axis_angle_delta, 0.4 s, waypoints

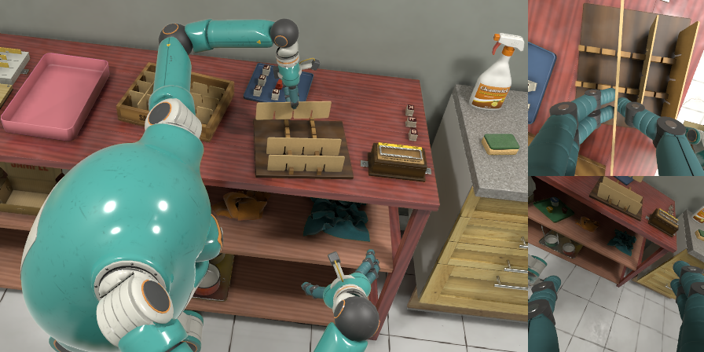R 440 -54 1027, -2 80 -60, 86 32 40, 126, tips 0 -75 146, 12 74 147, -12 74 147. L 315 542 979, 20 7 -98, 22 -97 -2, 0, tips 0 7 144, 12 -7 146, -12 -7 146. Base. Camera 282 -751 1998, -2 70 -72, 99 9 7

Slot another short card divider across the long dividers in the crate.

right position: 0.0 0.0 0.0
left position: -12.7 5.4 0.3; rotation: 0.31 0.16 0.94 24.5; thumb: 0.0 -2.3 -1.3; index: 0.0 1.8 -0.9; middle: 0.0 1.7 -0.9
base: 0.0 0.0 0.0
